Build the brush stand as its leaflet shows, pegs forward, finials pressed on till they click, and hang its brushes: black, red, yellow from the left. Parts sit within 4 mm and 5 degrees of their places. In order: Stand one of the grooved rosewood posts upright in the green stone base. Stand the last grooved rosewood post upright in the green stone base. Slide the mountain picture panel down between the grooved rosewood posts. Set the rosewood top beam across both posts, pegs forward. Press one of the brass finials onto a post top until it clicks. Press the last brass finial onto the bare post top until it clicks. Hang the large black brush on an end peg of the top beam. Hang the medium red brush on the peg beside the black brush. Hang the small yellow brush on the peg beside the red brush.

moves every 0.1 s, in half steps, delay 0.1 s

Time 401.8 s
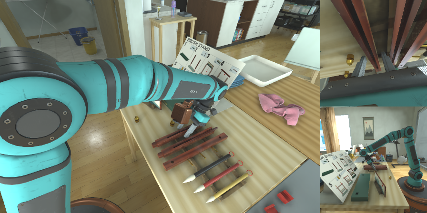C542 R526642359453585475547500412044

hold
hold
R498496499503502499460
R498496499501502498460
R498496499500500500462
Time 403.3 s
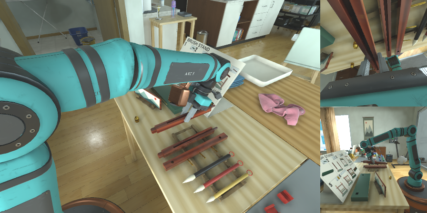C542 R527617364463590478537492407024

R507428539494526464500
R507436539494526464500
R507442539494526464500
R507446539494526464500
R507450539494526464500
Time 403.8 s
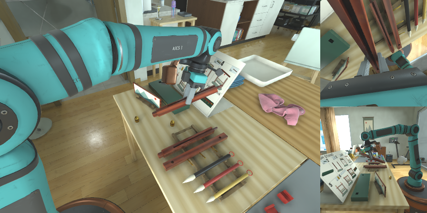C542 R529605372482596478516480403024

R507454539494528464500
R507456539494528464500
R507458539494526464500
R505458538494526464500
R506460536494526464500
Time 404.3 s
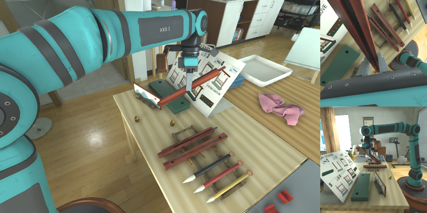C542 R531595381504596474489474404024

R505460535491528464500
R505462535491528464500
R504464537491528464500
R504466537491526464500
R503466534490526466500
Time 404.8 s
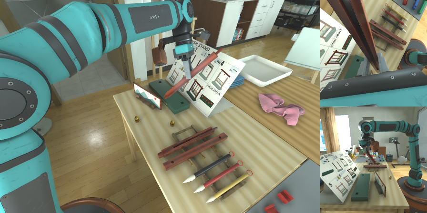C542 R532587389523590464462474411024

R501468533490526466500
R501472533488528465500
R501474533488528465500
R501478533488528465500
R500482532488526465500
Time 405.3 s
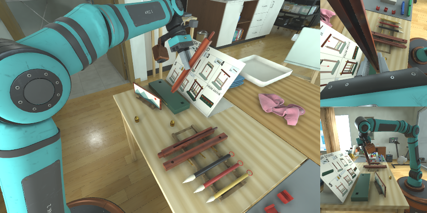C542 R533581397537578450438481424024

R498490531488526465500
R496496530488528465500
R497512528487528467500
R496526526489526468500
R496546523490522473500
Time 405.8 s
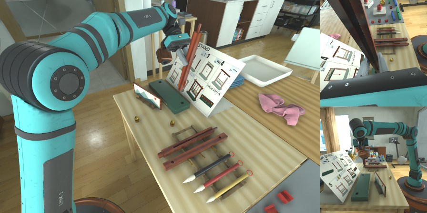C542 R533582405543560433419494442024

R497560517492516479500
R499562509493510489500
R500554504
R500534500500502500500
hold
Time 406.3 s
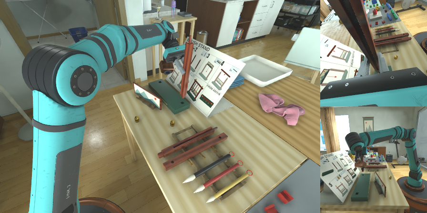C542 R532594408543553427414500449024

hold
hold
R499496497
hold
R500496496
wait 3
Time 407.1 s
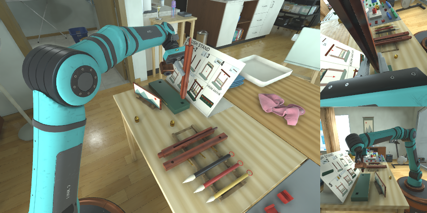C542 R532595407543554427414500449024

R499510497499500497500
R499524497
R499534497
R501532498
R501526498
R499522497
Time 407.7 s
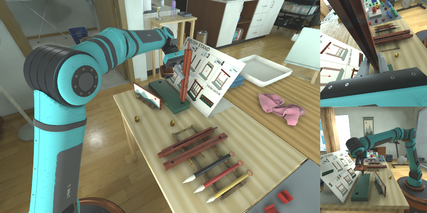C542 R532600407544553427414501449024

R499522497
R499522497
R501524498
R501522498
R499514497
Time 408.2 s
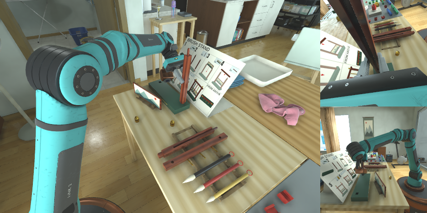C542 R532606407544553427414501449024

hold
hold
hold
R501500498499500502520
hold
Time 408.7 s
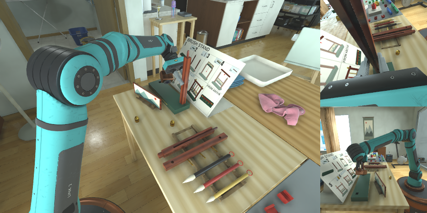C542 R532607407544553427414501449024

hold
hold
R499494497
R496476502
R493452508
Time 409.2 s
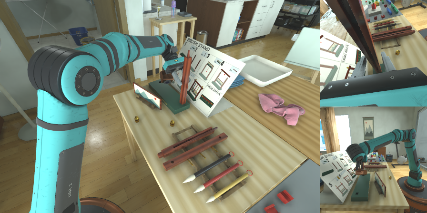C542 R532607407543553427414500449044

R489424514503500499500
R487406518505500499500
R485390526514500496500
R482382531524500495500
R483380529533504492500
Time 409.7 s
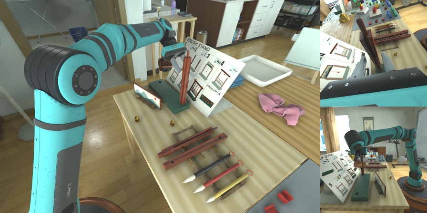C542 R529587413544557431414505449044

R487384518538508490500
R495396501540514491500
R502410485542520492500
R508428467538526495500
R514446453534530497500
